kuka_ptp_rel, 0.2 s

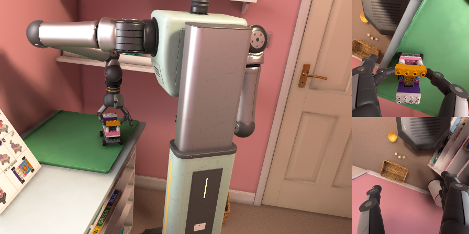R joints -14 3 -15 128 -1 -114 -74, 348 -157 92, 0 0 -100, 0 100 0, 126, tips 0 -75 145, 23 74 147, 0 74 147, -23 74 147. L joints 83 59 -111 138 -74 -23 76, 307 251 125, 0 0 -100, 0 100 0, 57, tips 0 38 139, 23 -77 145, 0 -36 139, -23 -86 142. Torso joints 755. Base. Camera -959 452 716, 85 -34 -39, -33 -94 9

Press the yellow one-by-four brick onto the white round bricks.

L: PTP_REL {A1 -0.10, A2 0.00, A3 -0.03, A4 -0.01, A5 0.06, A6 -0.11, A7 -0.03}
L: GRIP(41.8)
